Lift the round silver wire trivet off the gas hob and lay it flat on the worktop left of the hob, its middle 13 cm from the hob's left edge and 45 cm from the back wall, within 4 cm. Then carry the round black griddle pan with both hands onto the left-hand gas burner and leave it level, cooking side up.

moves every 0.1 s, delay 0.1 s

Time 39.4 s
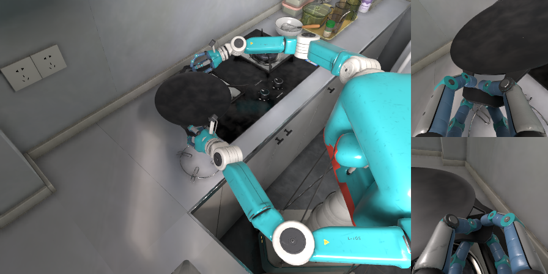C552 R491691497411528464485556581002t500495617i512500620m500510619r494500618e609672511 L493695410449541576570468564003t500507620i514500622m500491620r495500618e556670305

R530498540501505502500t501518482i468498472m502471475r521498482 L525500536499506503500t502477480i464504472m507525481r524504477
R530498540501505502500t501518483i468498472m502471476r521498483 L525500536499505503500t502477480i464504472m507525481r524504477
R528500539501505502500t501518483i468498472m502471475r521498483 L524501534499505502500t502477479i464504472m507525481r524504476
R525502535501504502500t501518483i468498472m502471475r521498483 L521504530499505502500t502477479i464504472m507525481r524504476
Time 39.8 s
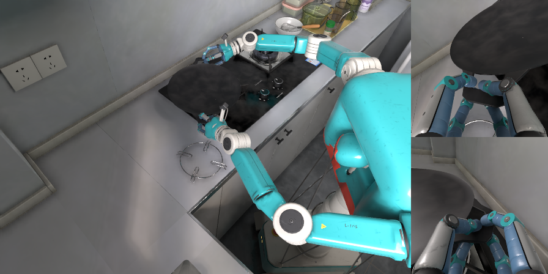C552 R503693513408526471490556582001t500495616i512500620m500510619r495500618e622674513 L502697426452540578573469561003t500507620i514500622m500491620r495500618e560673318

R520504529501503502500t501518483i468498472m502471475r520498483e512505499 L517506524t502477479i464504472m507525481r524504476
R513507521t501518483i468498472m502470475r520498483e506506498 L513508516499504502500t502477479i464504472m507525482r524504476
R507507514500501501500t501518483i468498472m502470475r520498484 L508509509t502477479i464504472m507525482r525504475
R503506509t501518483i468498472m502470475r520498484 L504508503t502477479i464504472m507524482r525504475
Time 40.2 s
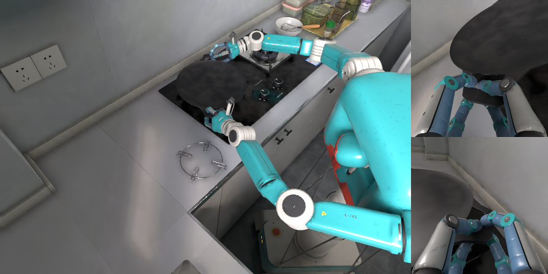C552 R510699524406525475493556582001t500496616i512500620m500510619r495500618e628679512 L507702437454539579575470559003t500507620i514500622m500491620r495500618e564675329

R502503506t501518483i468498472m502470475r520498484 L503504500t502477479i464504472m507524482r525504475
R501500504t501518483i468498472m502470475r520498484 L503502498t502477479i464505472m507524482r525504475
Rt501518483i468498472m502470475r520498484 Lt502477479i464505472m507524482r525504475
R500495503t501518483i468498472m502470475r519498484 Lt502477479i464505473m507524483r525505475
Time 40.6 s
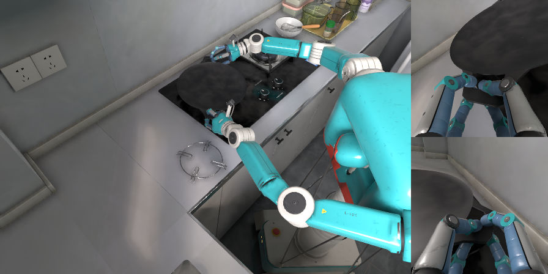C552 R510701524406525475493556582001t500496616i512500620m500510619r495500618e628680511 L508705437454539580575470559003t500507620i514500622m500491620r495500618e565676331

Rt501518483i468498472m503470475r519498484 Lt502476479i464505473m507523483r525505475
Rt501518483i468498472m503470475r519498485 Lt502476478i464505472m507523483r525505474
Rt501518483i468498472m503470475r519498485 Lt502476478i465505472m507523483r525505474
Rt501514487i471498478m503474480r515498489 Lt501484488i476502486m504515491r517502486
R501495503501500500500t501511490i476498483m503479485r509497494 Lt500497498i495501498m501503499r503501498
Rt501509493i480497487m503482489r505497497 L503496498t500501500i501500500m500499500r499500500
R500495503500500499500t501507494i482497490m504484491r503497499 Lt500502500i503500500m500498500r498500500
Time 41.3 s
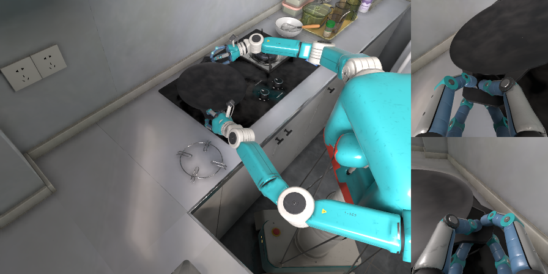C552 R510701524406525475493556582001t500495616i512500620m500510619r494500618e628680511 L508705437454539580575470559005t500508620i514500622m500490621r494500618e565676331

Rt501506495i484497491m504486492r501497499 Lt500502499i504500500m500497499r497500500
R501495502500500499500t501507494i485497491m504487492r501497499 Lt500506500i507500500m500493500r493500501
R501495502500500499500t501506495i486497492m504487493r500497499 L501495498500501500500t500515501i512500501m500484501r484500503
R501495502499500499500t501506496i487497493m504488493r500497500 L502494497499501498500t500518502i509500501m500482502r484500504
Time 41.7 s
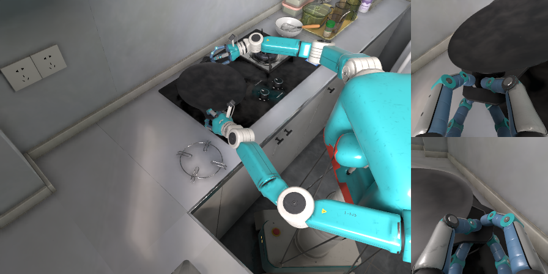C552 R510702525407527475494557582003t500495616i512500620m500511620r493500619e628679511 L508705437455540580576470558013t500513621i518500622m500486621r491500618e565675330

R500495502499500499500t501505496i488498493m504488494r500497500 L502494496498501495500t500517501m500484501r487500503
R501496502500500498500t501505496i488498494m504489494r500497500 L502495494498500490500t500505501m500489500r492500502
R502498504t501505496i488498494m504489494r501497499 L503496492497500486500t500499500m500497500
R502499508500500499500t501504497i490497495m503490495r506500495 L504495489496500485500m500503500r497500501
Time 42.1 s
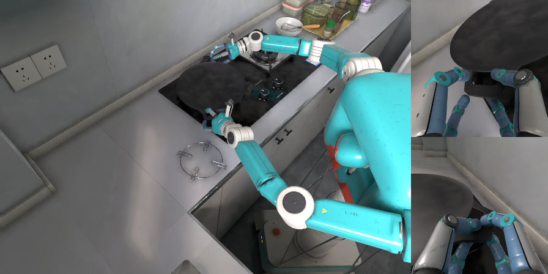C552 R510701525407528475495558582003t500494617i511500620m500511619r492500620e627678512 L509704435459545579573465558050t500532623i527500623m500468623r475500622e563672329

R502499510i490497495m503490495 L506492486497501485500t500498500m500506500
R502500512i490497495m503490495 L507486481498501487500
R502500511i491497495m503490495 L509480477498501491500
R502499508i491497495m503490495 L509474474498500495500
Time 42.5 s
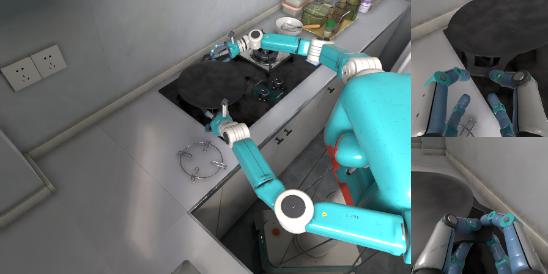C552 R511702529408529475496558582004t500494617i512500620m500511620r492500618e626678512 L511702429471556578565452559044t500528623i527500623m500471623r473500623e559668323

R502498505i491497495m503490494 L509472471499500498500
Ri491497495m503490494 L508475467500501499500
Ri491497496m503490495 L506479463500502500500
Ri491497496m503490495 L505482459500502500500
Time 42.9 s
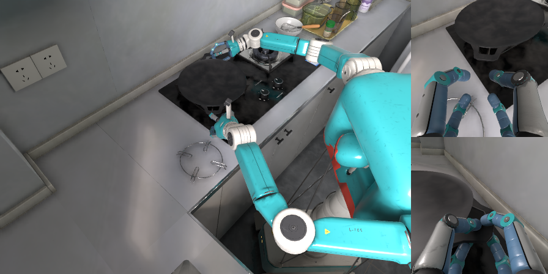C552 R511702532408529475496558582004t500494616i512500620m500511620r493500618e624678511 L514691417473558577563450560042t500528623i527500623m500472623r473500623e555664308

Ri491497496m503490495r506500496 L504485457500503500500
Ri491497496m503489495 L504486456500503500500
Ri492497496m503489495 L504486457500503500500
Ri492497496m503489495 L504486459
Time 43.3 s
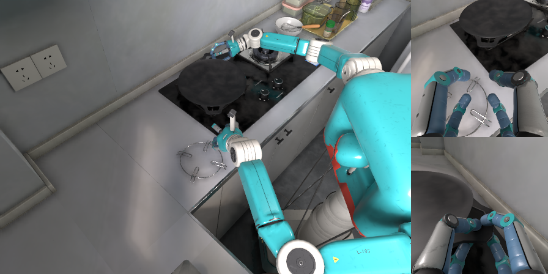C552 R511702532408529475496558582004t500494616i512500620m500511620r493500618e624678511 L516685398476558578565450557042t500528623i527500623m500472623r473500623e554662289

Ri492497496m503489494 L504488465500502500500
Ri492497496m502489494 L503491475
Ri492497496m502489494 L502494485
Ri492497496m502490494
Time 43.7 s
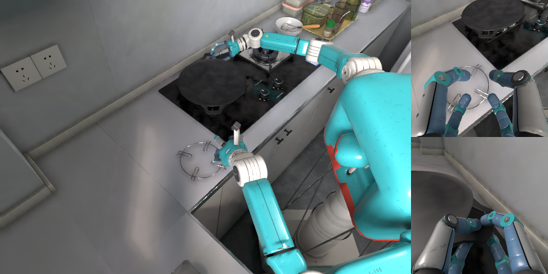C552 R511702532408529475496558582003t500494616i512500620m500511620r493500618e624678511 L518680383478558579566450556042t500528623i527500623m500472623r473500623e557661275

Ri492497496m502490494r507500495
Ri492497496m502490494
Ri493497497m502490495
Rt500502498i495498498m501494497r504500497
Rt500501500i499500500m500499500r501500500
Rt500499500i501500500m500501500r499500500
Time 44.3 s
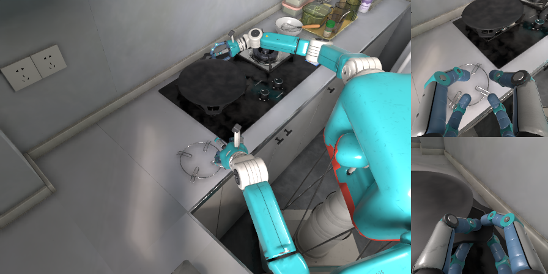C552 R511702532408529475496558582005t500494617i512500620m500512620r492500619e624678511 L518680382478558579566450556042t500528623i527500623m500472623r473500623e558660274

Rt500497500i503500500m500502500r497500500
Rt500496500i504500500m500503500r496500500
R500498500t500492502i508500501m500507501r491500501
Rt500486504i511500502m500513502r484500503
Rt500486505i511500502m500515502r481500504
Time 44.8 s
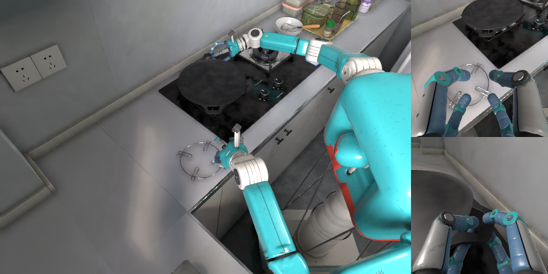C552 R511702532408529475496558582017t500488618i517500621m500518621r486500619e624678511 L518679382478558579566450556042t500528623i527500623m500472623r473500623e558660274

Rt500489504i508500502m500513501r486500503
Rt500493503m500509501r494500502
Ri503500501m500504501r500500501
Rm500497500
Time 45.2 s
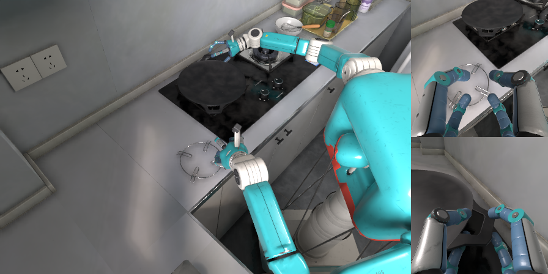C552 R511702532408529475496558582046t500474623i527500623m500533623r471500623e624678511 L518679382478558579566450556042t500528623i527500623m500472623r473500623e558660274

Rt500499500m500495500
Rt500499500
R502499500m500497500
R503499500500500497500
R505498500500500493500
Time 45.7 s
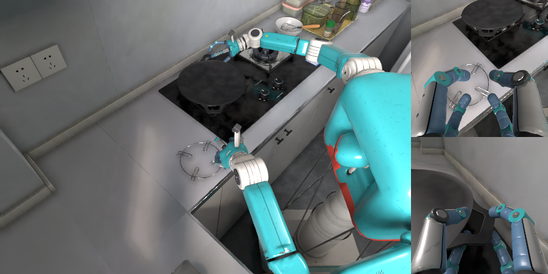C552 R511702532408530475497558582043t500473623i527500623m500529623r473500623e625677512 L518680382478558579566450556042t500528623i527500623m500472623r473500623e558660274

R507496501500500489500
R511495503500500486500
R515492504500499486500
R517486504500499488500
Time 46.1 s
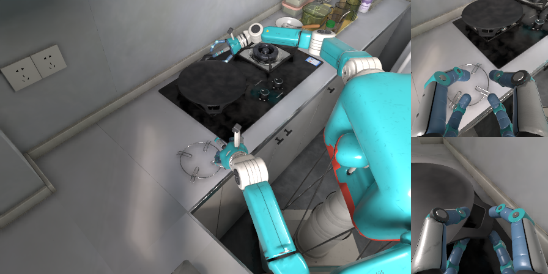C552 R515701533414545475507557582043t500472623i527500623m500528623r472500623e626665516 L518679382478558579566450556042t500528623i527500623m500472623r473500623e558660274

R518477505500500491500
R518469505500500494500 L501498499
R517464505
R516462505
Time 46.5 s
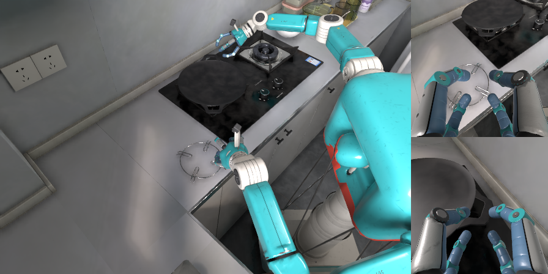C552 R522693535420555475513556582042t500472623i527500623m500528623r472500623e629655517 L518679382478558579566450555042t500528623i527500623m500472623r473500623e558660274

R515462504
R512466503
R509476501
R505485501
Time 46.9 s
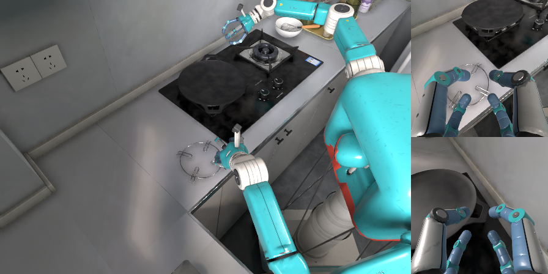C552 R528678537420555475513556582042t500472623i527500623m500528623r472500623e635645517 L518679382478558579566450555042t500528623i527500623m500472623r473500623e558660274

R503493501
hold
hold
hold
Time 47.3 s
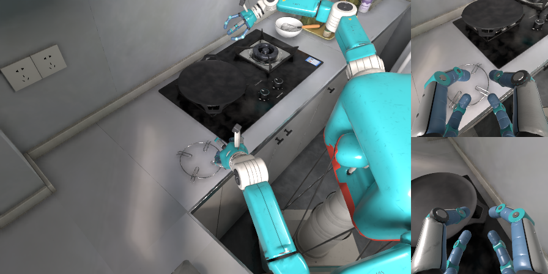C552 R529674537420555475513556582042t500472623i527500623m500528623r472500623e636644517 L518679382478558579566450556042t500528623i527500623m500472623r473500623e558660274

hold
hold
hold
hold
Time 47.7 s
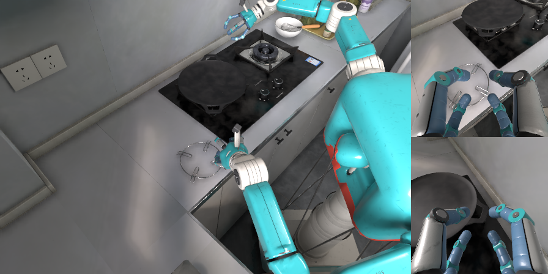C552 R529674537420555475513556582042t500472623i527500623m500528623r472500623e636644517 L518679382478558579566450556042t500528623i527500623m500472623r473500623e558660274

hold
hold
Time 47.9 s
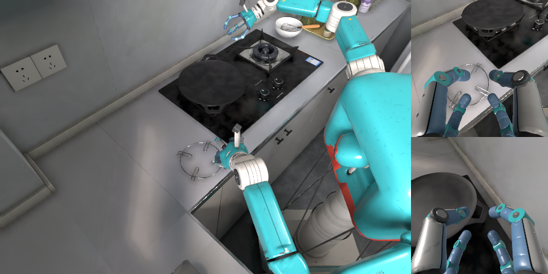C552 R529674537420555475513556582042t500472623i527500623m500528623r472500623e636644517 L518679382478558579566450556042t500528623i527500623m500472623r473500623e558660274

hold
hold
hold
hold
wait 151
done
